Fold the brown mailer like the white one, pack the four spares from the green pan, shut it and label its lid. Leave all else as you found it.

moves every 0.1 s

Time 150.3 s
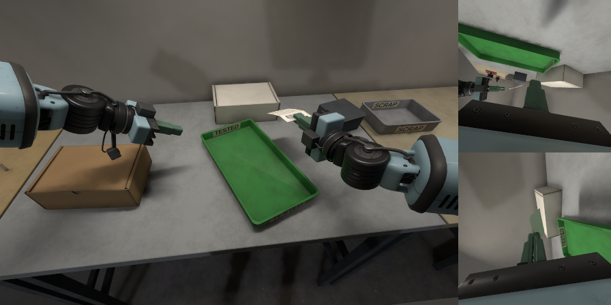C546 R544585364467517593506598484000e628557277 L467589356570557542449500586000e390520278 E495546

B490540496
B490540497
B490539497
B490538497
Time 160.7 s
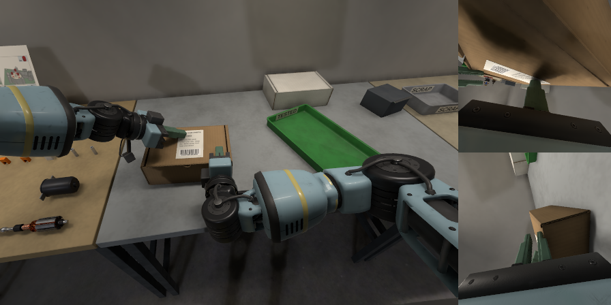C546 R492603349492519598501598481013e572577303 L465603370568556547443499582000e394535285 E495546

L498506517
L499506511
L499506505
hold
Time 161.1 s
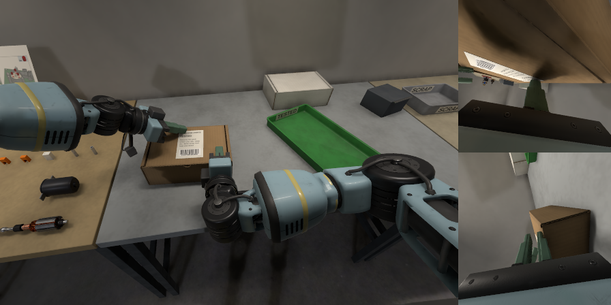C546 R492603349492519598501598481013e572577303 L464603374568556547443499582000e397536287 E495546

hold
hold
R501495501498500500504 L497493499499500501510
R504484500498500500521 L493480497499500501525
R514473496e515483503 L485470494
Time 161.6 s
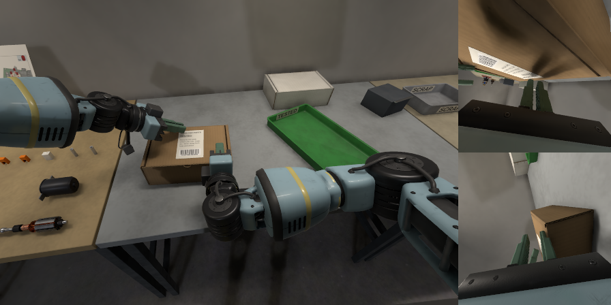C546 R493600348492521597501598479030e574575303 L463599373567557547443500582015e397532285 E495546

R524469492500500500522e524480502 L478472489499500500531
R530473491e530483499 L474477487
R530481492500500499518 L473484488500500500525
R527485493 L475486489
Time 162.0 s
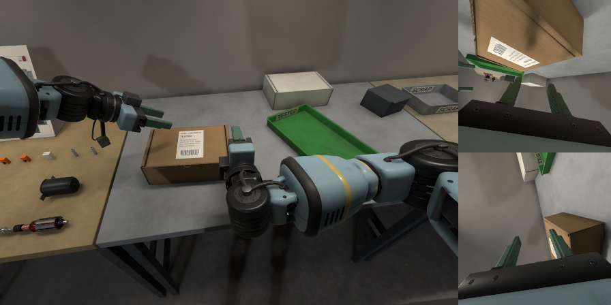C546 R505589345492521597502598479065e585568303 L453589368567557547443500582059e389524278 E495546

R524488493500500500506 L477488490500500500511e482495483
R518491495 L484491492e486500488
R511494497 L490494495e490501491
R505498499 L495498498e496501497
